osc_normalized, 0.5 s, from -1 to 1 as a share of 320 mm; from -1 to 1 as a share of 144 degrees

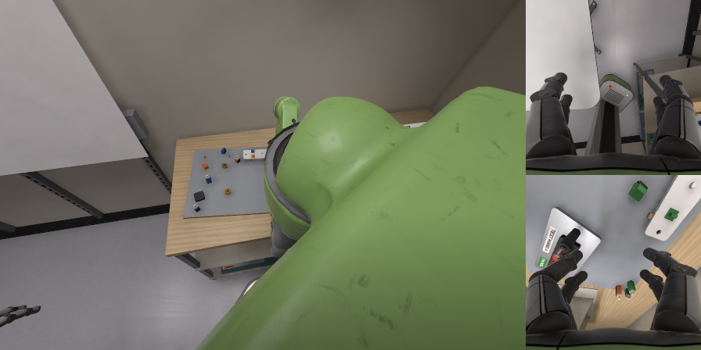R 291 -612 122, -11 -17 -98, 85 -53 -1, 86, tips 18 -51 146, 18 51 147, -18 50 147, -18 -50 146. L 515 322 202, 0 0 -100, 52 -85 0, 126, tips 18 74 147, 18 -74 147, -18 -74 147, -18 74 147. Base. Head -56 55. Camera 73 -61 782, 32 -47 -82, -83 -56 0

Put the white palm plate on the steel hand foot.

[0.397, 0.020, -0.125, 0.052, -0.041, -0.120, -0.37, 0.000, 0.000, 0.000, 0.000, 0.000, 0.000, 0.000, 0.000, 0.000, 0.000, 0.000, 0.000, 0.000, -0.001, 0.000, 0.000, 0.000, 0.000, -1.00, 0.000, 0.000, 0.000, 0.000, 0.000, 0.000, 0.000, 0.000, 0.000, 0.000, 0.000, 0.000, 0.000, 0.000, 0.000, 0.000, 0.000]
